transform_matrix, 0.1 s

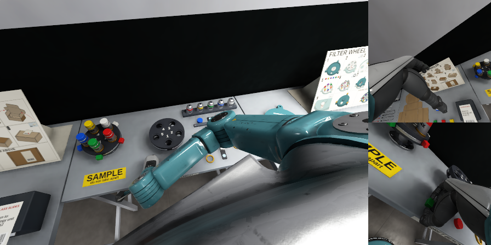R 323 -28 -3, 0 0 -100, 91 -42 0, 16, tips 17 25 107, 17 69 108, 6 44 75. L 446 351 528, 0 0 -100, -100 0 0, 96, tips 15 12 123, 21 -106 124, 4 -106 125. Base. Head -31 54. Camera 105 -38 588, 51 -31 -81, -52 -85 0
right matrix: 0.419 0.908 -0.001 0.323 0.908 -0.419 -0.001 -0.028 -0.001 0.000 -1.000 -0.003; gripper: 0.016; thumb: 0.017 0.025 0.107; index: 0.017 0.069 0.108; middle: 0.006 0.044 0.075
left matrix: 0.000 -1.000 -0.002 0.446 -1.000 0.000 -0.002 0.351 0.002 0.002 -1.000 0.528; gripper: 0.096; thumb: 0.015 0.012 0.123; index: 0.021 -0.106 0.124; middle: 0.004 -0.106 0.125
base: 0.000 0.000 0.000
head: -0.546 0.939

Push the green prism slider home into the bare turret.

right matrix: 0.419 0.908 0.005 0.323 0.908 -0.419 0.007 -0.028 0.009 0.002 -1.000 0.001; gripper: 0.011; thumb: 0.017 0.028 0.106; index: 0.018 0.063 0.108; middle: 0.006 0.044 0.074
left matrix: 0.000 -1.000 -0.002 0.446 -1.000 0.000 -0.002 0.351 0.002 0.002 -1.000 0.529
head: -0.543 0.938
